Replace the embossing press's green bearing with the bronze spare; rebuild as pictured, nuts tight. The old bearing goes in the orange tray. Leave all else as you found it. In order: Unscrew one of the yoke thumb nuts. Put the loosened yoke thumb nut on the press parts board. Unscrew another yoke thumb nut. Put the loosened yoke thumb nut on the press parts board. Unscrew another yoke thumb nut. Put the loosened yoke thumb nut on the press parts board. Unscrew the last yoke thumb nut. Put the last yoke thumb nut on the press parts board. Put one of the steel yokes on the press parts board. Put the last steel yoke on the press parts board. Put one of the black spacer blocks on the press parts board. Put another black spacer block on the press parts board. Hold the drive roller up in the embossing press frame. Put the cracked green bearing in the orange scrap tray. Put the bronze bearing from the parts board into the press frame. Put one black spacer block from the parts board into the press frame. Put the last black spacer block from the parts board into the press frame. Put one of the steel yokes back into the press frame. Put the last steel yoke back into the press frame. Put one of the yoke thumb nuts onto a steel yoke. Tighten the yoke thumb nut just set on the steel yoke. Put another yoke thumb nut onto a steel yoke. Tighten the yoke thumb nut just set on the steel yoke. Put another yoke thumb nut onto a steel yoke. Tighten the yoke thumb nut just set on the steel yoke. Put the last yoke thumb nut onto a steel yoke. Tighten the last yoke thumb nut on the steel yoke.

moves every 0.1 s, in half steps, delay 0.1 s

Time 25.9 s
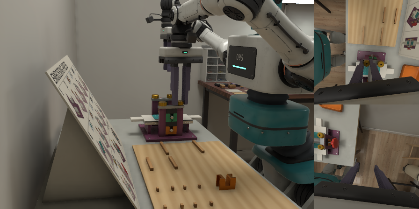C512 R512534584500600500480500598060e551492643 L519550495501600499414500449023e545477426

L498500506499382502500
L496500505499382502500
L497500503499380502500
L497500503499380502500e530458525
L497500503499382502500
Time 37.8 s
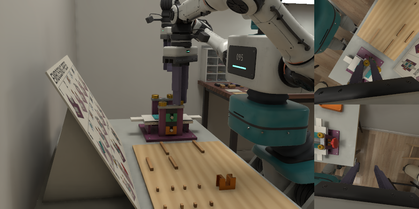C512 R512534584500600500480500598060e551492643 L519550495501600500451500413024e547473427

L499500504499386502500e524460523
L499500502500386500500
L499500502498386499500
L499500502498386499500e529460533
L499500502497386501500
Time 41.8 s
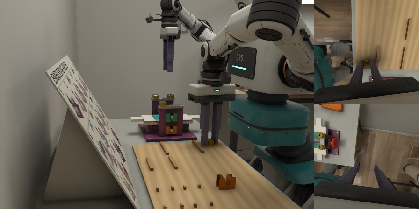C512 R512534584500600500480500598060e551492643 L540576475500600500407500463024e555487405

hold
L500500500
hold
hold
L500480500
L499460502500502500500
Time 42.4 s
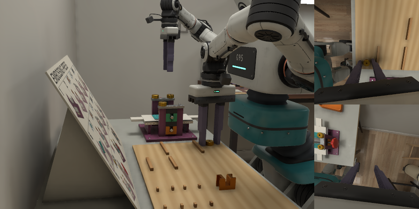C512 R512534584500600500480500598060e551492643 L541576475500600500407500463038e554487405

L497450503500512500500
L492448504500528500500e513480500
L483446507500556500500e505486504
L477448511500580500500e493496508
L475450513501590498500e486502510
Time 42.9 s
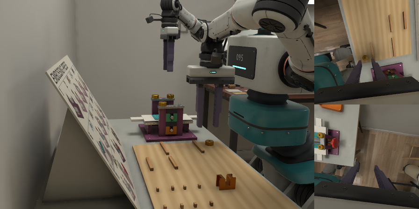C512 R512534584500600500480500598060e551492643 L538561477500600500400500495038e558483405

L473450512500592500500
L473450512500590500500
L472454514500590500500
L467464516500592500500e475506523
L462472519500592500500e471506528
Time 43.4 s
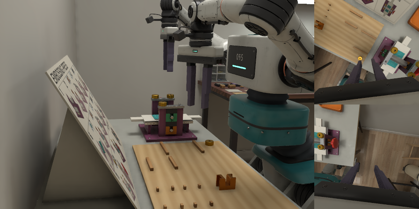C512 R512534584500600500480500598060e551492643 L530548480500600500432500573038e553485408

L457484521500592500500e464516530
L452494524499592502500e462520531
L447500524499590502500e463520534
L447502526499590502500e464522537
L447504526500592500500e466522537
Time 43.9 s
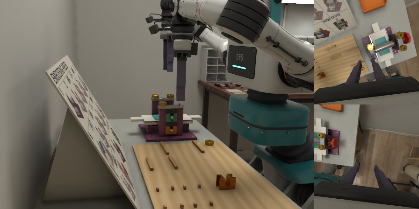C512 R512534584500600500480500598060e551492643 L517545487501600500513500599038e543489416

L449504525500590500500e471520537
L455502521501576503500
L465500516501558503500
L482500509499534502500
L494500504
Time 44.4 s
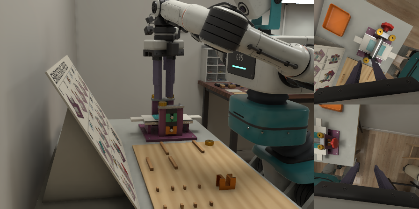C512 R512534584500600500480500598060e551492643 L506545493501600500574499568038e536494426

hold
L500500500
L500502500
L500512500
L500524500
L501526498
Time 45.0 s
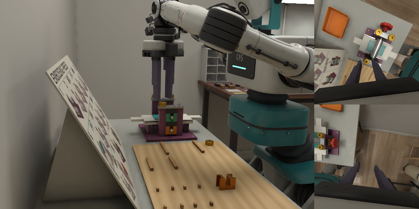C512 R512534584500600500480500598060e551492643 L505546493500600500575500566038e535495426

L501522498500500500462
L500512500
hold
hold
hold
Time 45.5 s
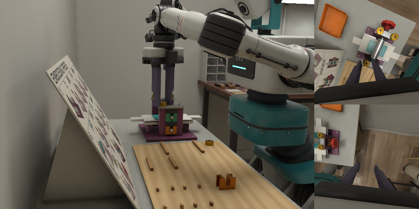C512 R512534584500600500480500598060e551492643 L505551493500600500575500566034e535497425

hold
L502500501502492501500
L500500500502450501500
L500500500501406498500e506480500
L502500501501386498500
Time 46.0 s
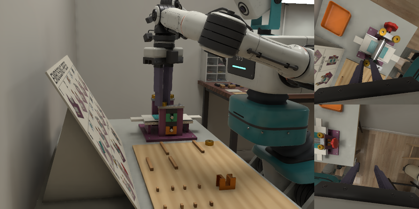C512 R512534584500600500480500598060e551492643 L505551493499600500563500577024e535497425

L502500501500382500500
L501500503500382500500
L501500503500382500500e508478503
L501500503500382500500
L501500503500382500500
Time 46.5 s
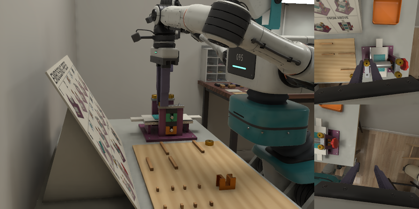C512 R512534584500600500480500598060e551492643 L505551492500600500459500591024e538490425

L501500503500384500500e511474504
L501500504500384500500
L501500504500382500500
L501500504500382500500e513470506
L499500504502384501500
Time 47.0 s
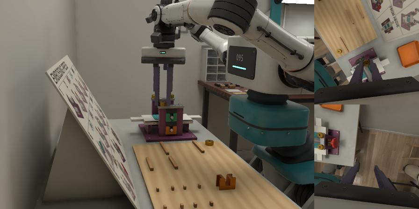C512 R512534584500600500480500598060e551492643 L505551492500600499400500502024e540484426

L499500504500384500500
L499500504500382500500
L499500504499382502500e516466514
L497500503499384502500
L497500503499384502500
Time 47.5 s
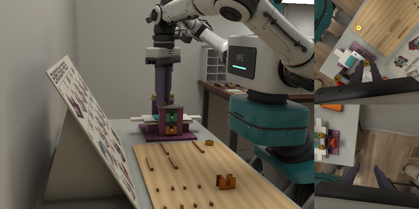C512 R512534584500600500480500598060e551492643 L506551492501600500456500410024e544476429

L497500503499382502500e518464521
L497500503499382502500
L497500501499384502500
L497500501498384499500
L497500501498382499500e523464533
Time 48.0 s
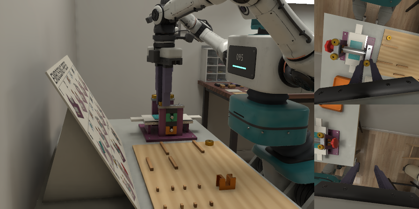C512 R512534584500600500480500598060e551492643 L506551493500600501561500421024e549467433

L497500501497390501510
L498500499497434501507
L498500499500478500500
hold
hold
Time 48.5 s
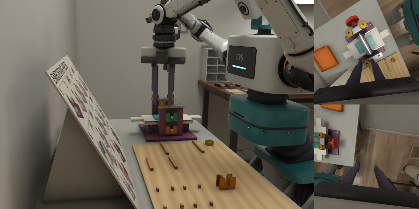C512 R512534584500600500480500598060e551492643 L505551493500600500599500484032e553461439

hold
hold
hold
L502500501500550500500
L500500500500600500500
L500500500500616500500
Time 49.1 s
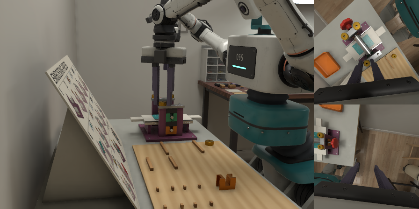C512 R512534584500600500480500598060e551492643 L506551493500600500591500459031e552462438

L500500500500616500500
L500500500500616500500e482530479
L500500500500618500500
L500500500500618500500
L500502500500616500500
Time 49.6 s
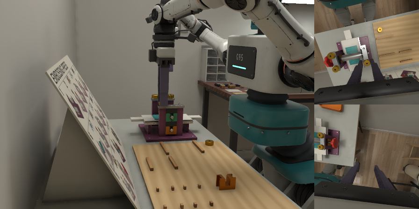C512 R512534584500600500480500598060e551492643 L505550493500600500502500400031e546471431

L498500499500616500500e487528487
L500500500502616501500
L500500500500616500500
L500500500500618500500e485526493
L499500502501618498500
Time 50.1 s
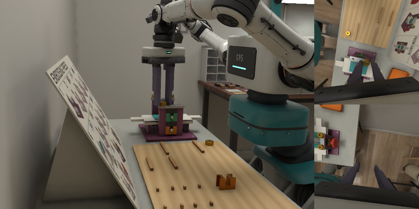C512 R512534584500600500480500598060e551492643 L505550493500600500411500455031e542480427

L500500500500616500500
L500502500500616500500
L500500500500618500500e493520496
L500500500500618500500
L502500501500616500500
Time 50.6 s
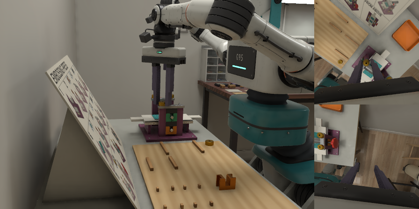C512 R512534584500600500480500598060e551492643 L505550493500600500421500561031e539487426

L500502500500616500500
L500500500500618500500e492520499
L500500500500618500500
L500500500500616500500
L500502500500616500500
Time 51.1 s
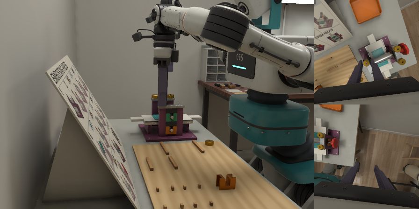C512 R512534584500600500480500598060e551492643 L505550493500600501521499598031e536494425

L500500500499610502469e495512503
L500500500497568501500
L500500500498522499500
L500500500
L500500500500492500500
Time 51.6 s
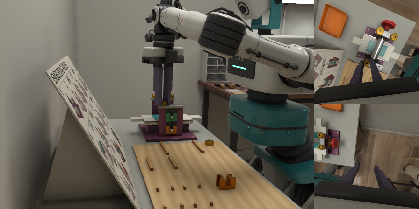C512 R512534584500600500480500598060e551492643 L505551493500600500575500566023e535497425

L500500500502450501500
L500500500500404500500
L500500500500386500500
L501500503500384500500e508476501
L501500503500382500500
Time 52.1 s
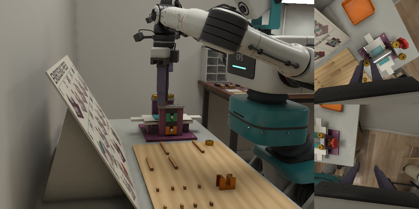C512 R512534584500600500480500598060e551492643 L505551493500600500514500599023e536495425

L501500503500382500500
L501500503500384500500
L501500503500384500500e509474505
L501500503500384500500
L501500504500382500500
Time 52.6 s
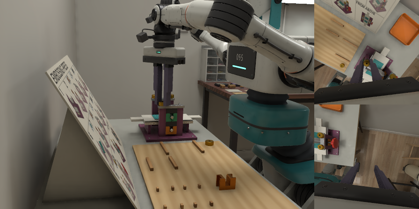C512 R512534584500600500480500598060e551492643 L505550492500600500416500555023e538488425

L501500504500382500500e513470506
L501500504500384500500
L499500504500384500500
L499500504500382500500
L499500504500382500500e515468511
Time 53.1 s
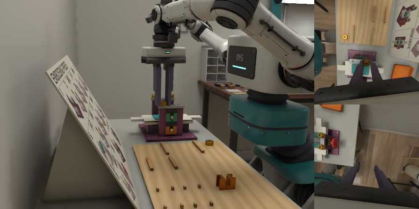C512 R512534584500600500480500598060e551492643 L506550492501600500414500448023e541481427

L499500504500384500500
L499500504499384502500
L497500503499382502500
L497500503499382502500e519464519
L497500501499384502500
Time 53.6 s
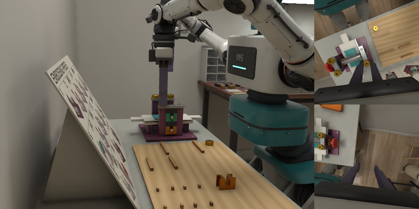C512 R512534584500600500480500598060e551492643 L506550493501600500510500401023e545473430

L497500501499384502500
L497500501500382500500
L497500501498382499500e523464533
L497500501498392499510
L497500501498434499507
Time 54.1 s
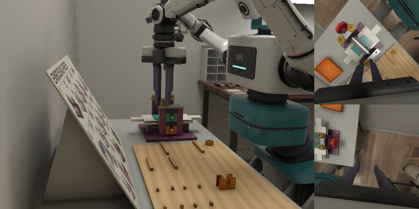C512 R512534584500600500480500598060e551492643 L506550493500600500594500465023e551464436

L498500499500476500500
hold
hold
L502500501498502499500
hold
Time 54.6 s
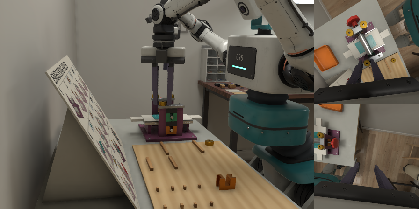C512 R512534584500600500480500598060e551492643 L505550493500600500599500485030e553461439

L500500500
hold
hold
L500500500500550500500
L500500500500600500500
L500500500502616501500
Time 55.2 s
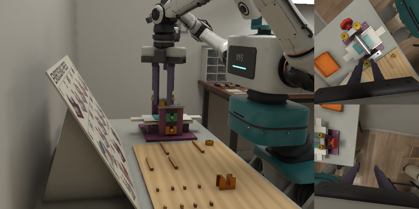C512 R512534584500600500480500598060e551492643 L505550493500600500591500459030e552462438

L500500500502618501500
L500500500500618500500e481530481
L500502500500616500500
L500500500500616500500
L500500500500616500500
